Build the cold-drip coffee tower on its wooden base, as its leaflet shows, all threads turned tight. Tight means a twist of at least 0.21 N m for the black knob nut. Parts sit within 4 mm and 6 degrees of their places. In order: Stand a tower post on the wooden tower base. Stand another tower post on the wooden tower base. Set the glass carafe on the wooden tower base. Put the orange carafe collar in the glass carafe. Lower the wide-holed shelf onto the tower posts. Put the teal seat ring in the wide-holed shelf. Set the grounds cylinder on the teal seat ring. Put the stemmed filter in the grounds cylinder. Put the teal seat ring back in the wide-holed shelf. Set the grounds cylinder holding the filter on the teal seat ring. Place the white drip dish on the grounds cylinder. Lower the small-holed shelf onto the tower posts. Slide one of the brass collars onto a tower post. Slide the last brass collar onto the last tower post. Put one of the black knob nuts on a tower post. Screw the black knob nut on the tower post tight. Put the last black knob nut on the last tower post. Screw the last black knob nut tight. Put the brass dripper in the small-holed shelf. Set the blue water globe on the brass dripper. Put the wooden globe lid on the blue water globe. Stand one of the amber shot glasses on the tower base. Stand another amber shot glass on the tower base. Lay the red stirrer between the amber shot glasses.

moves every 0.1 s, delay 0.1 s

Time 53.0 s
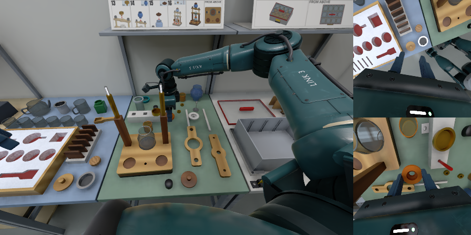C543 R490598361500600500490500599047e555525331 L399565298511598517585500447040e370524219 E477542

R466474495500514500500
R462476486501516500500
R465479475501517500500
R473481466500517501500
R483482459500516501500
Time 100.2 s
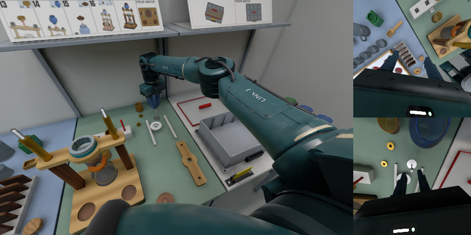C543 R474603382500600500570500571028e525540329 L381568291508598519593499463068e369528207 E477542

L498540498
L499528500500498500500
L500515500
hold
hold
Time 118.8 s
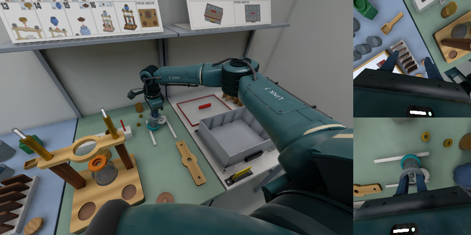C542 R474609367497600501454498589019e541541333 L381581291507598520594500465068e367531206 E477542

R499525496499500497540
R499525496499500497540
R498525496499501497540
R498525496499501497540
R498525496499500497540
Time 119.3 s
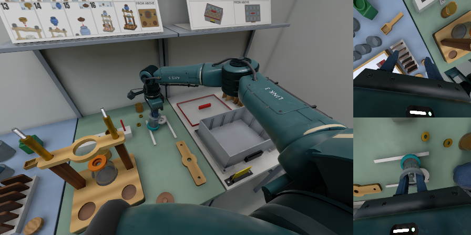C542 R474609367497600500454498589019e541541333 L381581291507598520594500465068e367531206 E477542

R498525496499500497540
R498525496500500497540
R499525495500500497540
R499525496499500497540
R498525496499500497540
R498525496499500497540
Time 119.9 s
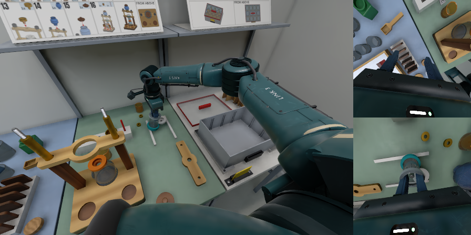C542 R474609367497600500454498589019e541541333 L381581291507598520594500465068e367531206 E477542

R498525496499500497540
R498525495499500497540
R498525495499500497540
R498525495499500497540
R498525495499500497540
R498525495499500497540
R498525495499500497540
R498525495499500497540
R498525495499500497540
R498525495499500497540
R498525495499500497540
R498525495499500497540
R498525495499500497540
R498525495499500497540
R498525495499500497540
R498525495499500497540
R498525495499500497540
R498525495499500497540
R498525495499500497540
R498525495499500497540
R498525495499500497540
R498525495499500497540
R498525495499500497540
R498525495499500497540
R498525495499499497540
R498525495499499497540
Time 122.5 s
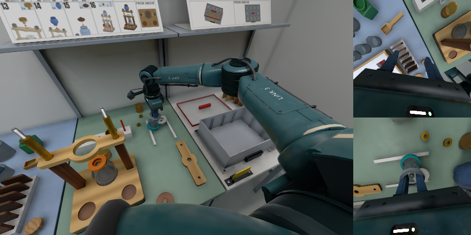C542 R474609367497600501454498589019e541541333 L381581291507598520594500465068e368531206 E477542

R498525495499500497540
R499525495499500497540
R498525495499500497540
R498525495499500497540
R498525495499500497540
R498525495499500497540
R498525495499500497540
R498525495499500497540
R498525495499500497540
R498525495499500497540
R498525495499500497540
R498525495499499497540
R498525495499499497540
R498525495499500497540
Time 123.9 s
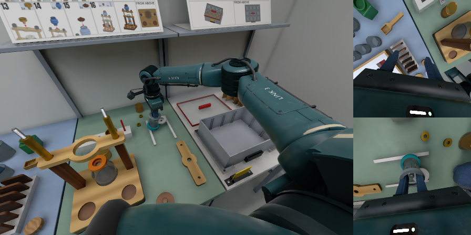C542 R474609367498600501454498589019e540541333 L381581291507598520594500465068e367531206 E477542

R499525495499500498540
R498525495499500498540
R498525495499500497540
R498525495499500497540
R498525495499500497540
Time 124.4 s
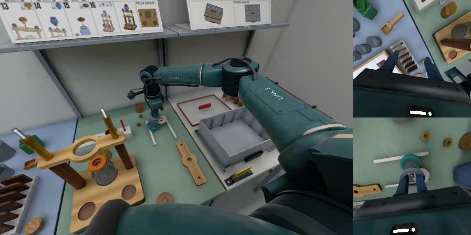C542 R474609367497600501454498589019e541541333 L381581291507598520594500465068e368531206 E477542

R498525495499500497540
R498525495499500497540
R498525495499500497540
R498525495499500497540
R498525495499500497540
R498525495499500497540
R498525495499500497540
R498525495499500497540
R498525495499499497540
R498525495499499497540
R498525495499500497540
R498525494499500497540
R498525495499500497540
R498525495499500497540
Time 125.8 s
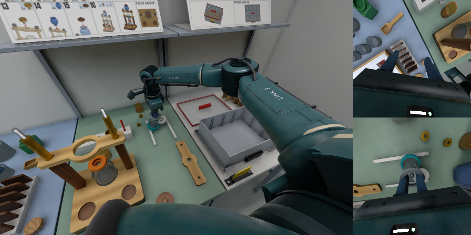C542 R474609367497600501454498589019e541541333 L381581291507598520594500465068e367531206 E477542

R498525495499500497540
R498525495499500497540
R498525495499500497540
R498525495499500497540
R498525495499500497540
R498525495499500497540
R498525494499500497540
R498525494499500497540
R498525495499499497540
R498525495499499497540
R498525494499500497540
R498525494499500497540
R498525495498500497540
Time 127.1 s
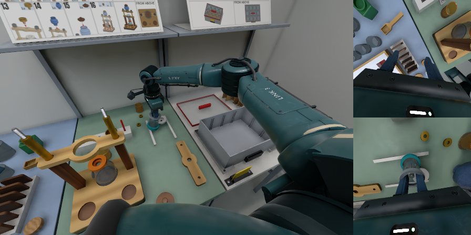C542 R474609367497600501454498589019e541541333 L381581291507598520594500465068e367531206 E477542

R498525495498500497540
R498525494499500497540
R498525494499500497540
R498525494499499497540
R498525494499499497540
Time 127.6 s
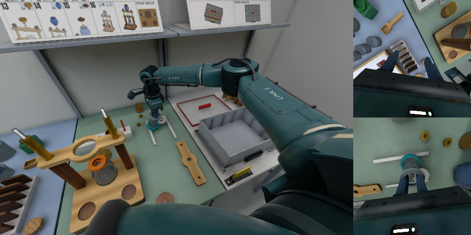C542 R474609367497600501454498589019e541541333 L381581291507598520594500465068e368531206 E477542

R498525494499500497540
R498525494498500497540
R498525495498500497540
R498525494499499497540
R498525494499499497540
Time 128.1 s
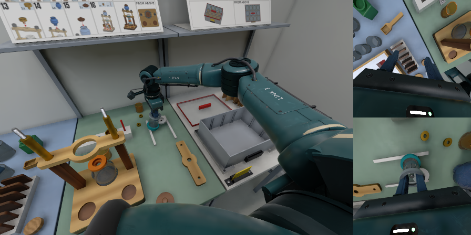C542 R474609367497600501454498589019e541541333 L381581291507598520594500465068e367531206 E477542

R498525494499500497540
R498525494498500497540
R498525494498500497540
R498525494499500497540
R498524494499500497540
R498525494498499497540
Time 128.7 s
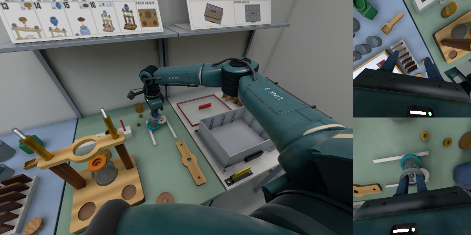C542 R474609367497600501454498589019e541541333 L381581291507598520594500465068e367531206 E477542

R498525494498499497540
R498524494499500497540
R498524494499500497540
R498524494499499497540
R498525494498499497540
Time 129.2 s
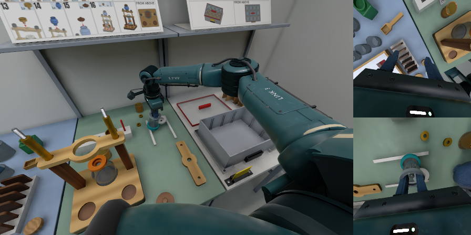C542 R474609367497600501454498589019e541541333 L381581291507598520594500465068e368531206 E477542

R498525494498500497540
R498524494499500497540
R498524494499500497540
R498524494498499497540
R498525494498499498540
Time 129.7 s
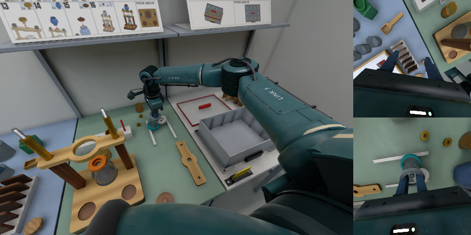C542 R474609367497600501454498589020e541541333 L381581291507598520594500465068e368531206 E477542

R498524494499500498540
R498524494499500497540
R498524494498500497540
R498524494498500497540
R498524494499500497540
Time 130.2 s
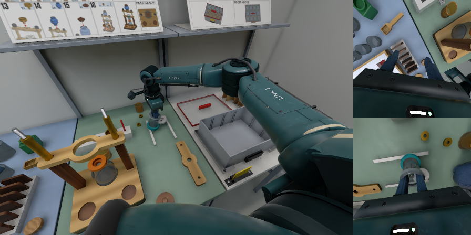C542 R475609367497600501454498589020e541541333 L381581291507598520594500465068e368531206 E477542

R498524494499499497540
R498524494499499497540
R498524494498500497540
R498524494498500497540
R498524494499500497540
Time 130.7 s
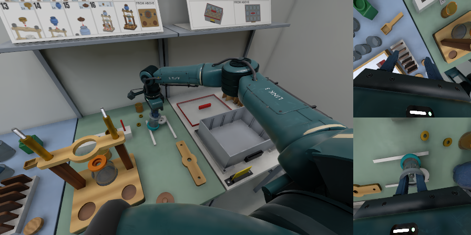C542 R474609367497600501454498589020e541541333 L381581291507598520594500465068e368531206 E477542

R498524494499499497540
R498524494498499497540
R498524494498500497540
R498524494499500497540
R498524494499500497540
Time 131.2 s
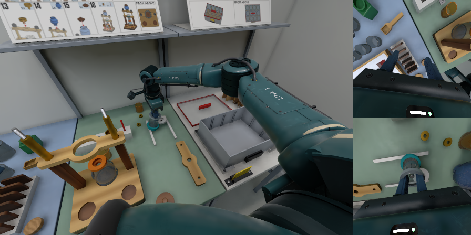C542 R474609367498600501454498589020e541541333 L381581291507598520594500465068e368531206 E477542

R498524494499499497540
R498524494498499497540
R498524494498500498540
R498524494499500498540
R498524494499500497540
R498524494498499497540
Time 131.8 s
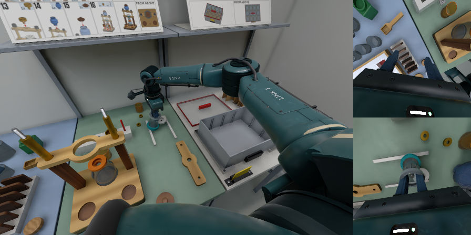C542 R475609367497600501454498589020e541541333 L381581291507598520594500465068e368531206 E477542

R498524494498499497540
R498524494499500497540
R498524494499500497540
R498524494499500497540
R498524494498500497540
R498524494498500497540
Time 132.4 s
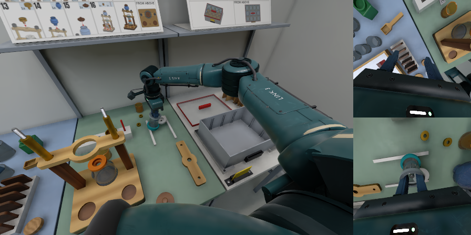C542 R475609367497600501454498589020e541541333 L381581291507598520594500465068e368531206 E477542

R498524494499499497540
R498524494499499497540
R498524494499500497540
R498524494498500497540
R498524494498500497540
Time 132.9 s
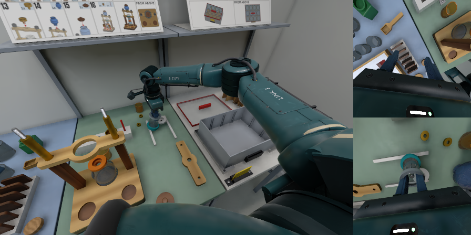C542 R475609367497600501454498589020e541541333 L381581291507598520594500465068e368531206 E477542

R498524494499499497540
R498524494499499497540
R498524494498500497540
R498524494498500497540
R498524494499500497540
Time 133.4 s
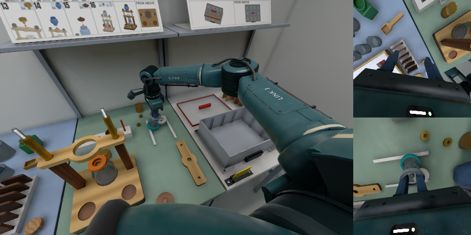C542 R475609367497600501454498589020e541542333 L381581291507598520594500465068e368531206 E477542

R498524494499500497540
R498524494498499498540
R498524494498499498540
R498524494499500497540
R497524494499500497540
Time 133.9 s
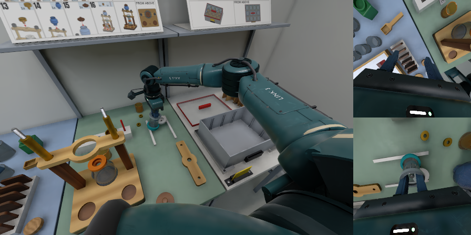C542 R475609367497600501454498589020e541542333 L381581291507598520594500465068e367531206 E477542

R498524494499500497540
R498524494498499497540
R498524494498499497540
R498524494499500497540
R498524494499500497540
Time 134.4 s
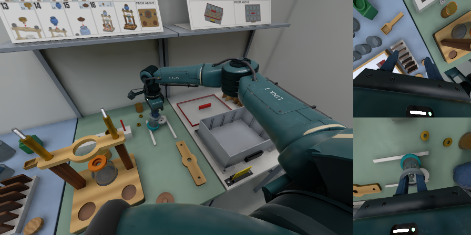C542 R475609367497600501454498589020e541542333 L381581291507598520594500465068e367531206 E477542

R498524494499500497540
R498524494498500497540
R498524494498500497540
R498524494499499497540
R498524494499499497540
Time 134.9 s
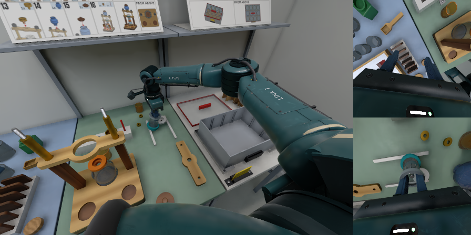C542 R475609367497600501454498589020e541541333 L381581291507598520594500465068e368531206 E477542

R498524494498500497540
R498524494498500497540
R498524494499500497540
R498524494499499497540
R498524494499499497540
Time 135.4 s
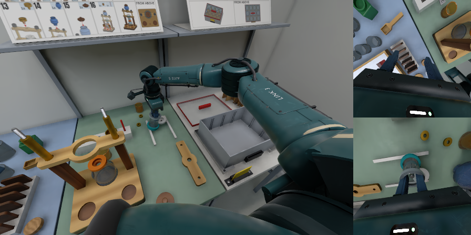C542 R475609367498600501454498589020e541541333 L381581291507598520594500465068e368531206 E477542

R498524494498500497540
R498524494498500498540
R498524494499500498540
R497524494499500497540
R497524494499499497540
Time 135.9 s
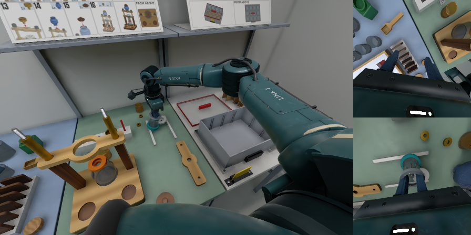C542 R474609367497600501454498589020e541542333 L381581291507598520594500465068e367531206 E477542

R497524494498499497540
R498524494498500497540
R498524494499500497540
R498524494499500498540
R498524494498500498540
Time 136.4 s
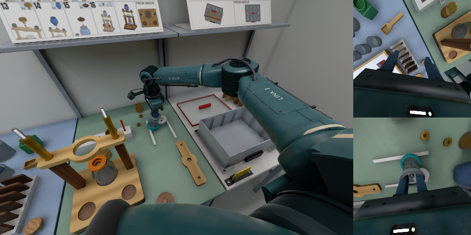C542 R475609367497600501454498589020e541542333 L381581291507598520594500465068e368531206 E477542

R497524494498500497540
R497524494499499497540
R497524494499499497540
R498524494499500497540
R498524494499500497540
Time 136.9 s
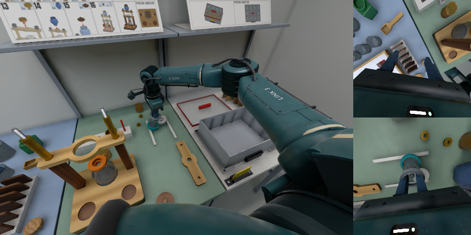C542 R475609367498600501454498589020e541542333 L381581291507598520594500465068e368531206 E477542

R498524494498500498540
R498524494498500498540
R497524494499500497540
R497524494499499497540
R497524494499499497540
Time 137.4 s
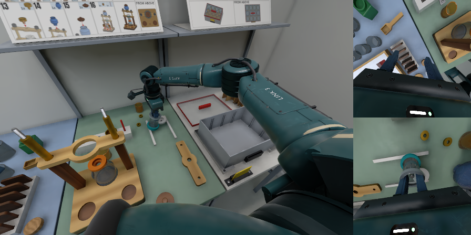C542 R475609367497600501454498589020e541542333 L381581291507598520594500465068e368531206 E477542

R498524494498500497540
R498524494498500497540
R498524494499500498540
R497524494499500498540
R497524494498499497540
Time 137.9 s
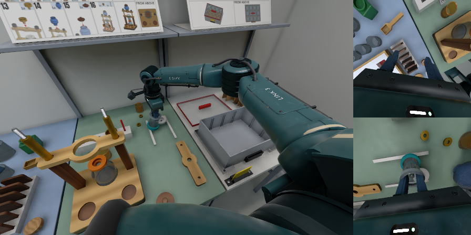C542 R475609367497600501454498589020e541542333 L381581291507598520594500465068e367531206 E477542

R497524494498499497540
R497524494499500497540
R498524494499500497540
R498524494499500498540
R498524494499500498540
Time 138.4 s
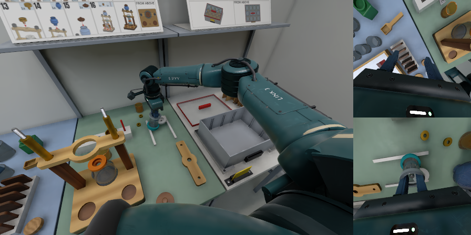C542 R475609367497600501454497589020e541542333 L381581291507598520594500465068e368531206 E477542

R497524494498500497540
R497524494498499497540
R497524494499499497540
R497524494499500497540
R498524494499500497540
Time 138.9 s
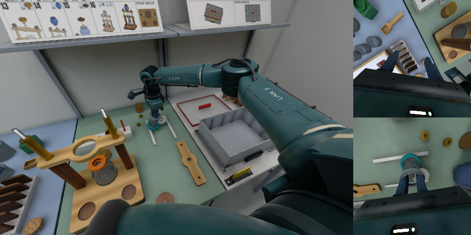C542 R474609367498600501454498589020e540542333 L381581291507598520594500465068e367531206 E477542

R498524494498500498540
R498524494498500498540
R497524494499500497540
R497524494499499497540
R497524494499499497540
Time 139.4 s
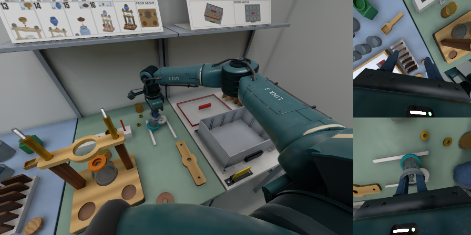C542 R475609367498600501454498589019e541542333 L381581291507598520594500465068e368531206 E477542

R498524494498500498540e492506500
R498524494498500498540
R497524493499500497540
R497524493499500497540
R497524494499499497540
